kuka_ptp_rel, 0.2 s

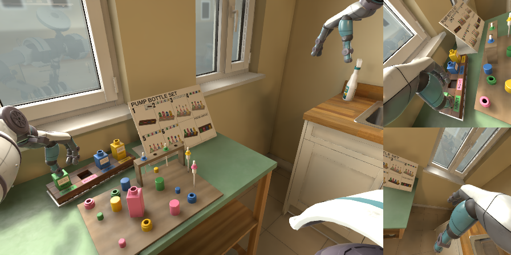R joints 127 53 -54 104 -105 105 -136, 705 -281 1320, 0 0 -100, 100 0 0, 119, tips 21 -14 152, 30 130 154, 6 130 155. L joints 97 80 -60 77 103 -61 -30, 730 683 997, 4 -1 -100, -93 37 -4, 43, tips 21 -26 154, 34 -90 155, 9 -90 155. Torso joints 396. Base. Camera 36 399 1455, 86 -21 -46, -24 -97 -2

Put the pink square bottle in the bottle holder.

R: PTP_REL {A1 0.03, A2 -0.06, A3 -0.02, A4 -0.01, A5 -0.02, A6 0.03, A7 0.03}
L: PTP_REL {A1 -0.98, A2 4.04, A3 -0.99, A4 10.96, A5 -11.64, A6 4.36, A7 22.61}
L: GRIP(43.5)
